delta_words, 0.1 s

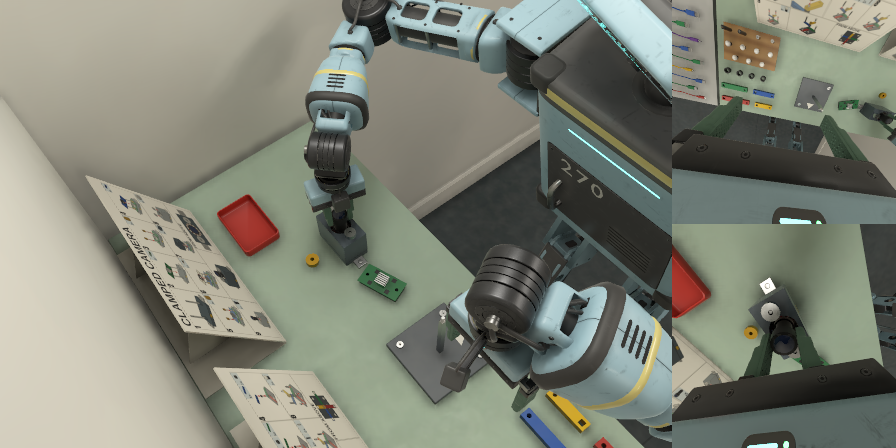R -96 1098 754, 0 100 0, 94 0 34, 33. L 120 803 305, 0 100 0, -58 0 81, 110. Base. Camera 1208, -8 83 55, 100 9 0

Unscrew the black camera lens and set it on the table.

R right 0 ccw 20 close 12 L right 0 B500500500
